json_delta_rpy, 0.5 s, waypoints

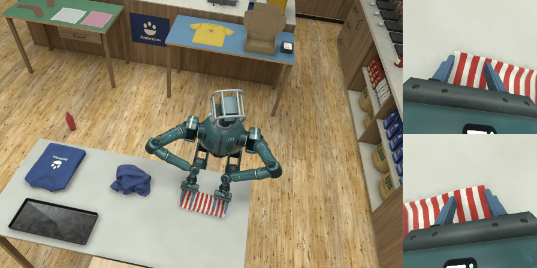R 484 -147 836, 70 -7 -71, -10 -100 0, 59. L 501 71 835, 71 -4 -70, -4 -100 1, 61. Base. Camera 1462 -2 2618, -66 -7 -75, -18 98 7

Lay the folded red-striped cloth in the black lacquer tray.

{"right": {"position": {"x": 0.1, "y": 1.1, "z": -15.3}, "rotation": {"roll": 0.0, "pitch": 0.0, "yaw": 0.2}}, "left": {"position": {"x": 0.8, "y": -1.1, "z": -14.7}}, "base": {"forward": -0.1, "left": 0.0, "turn_left": 0.0}}
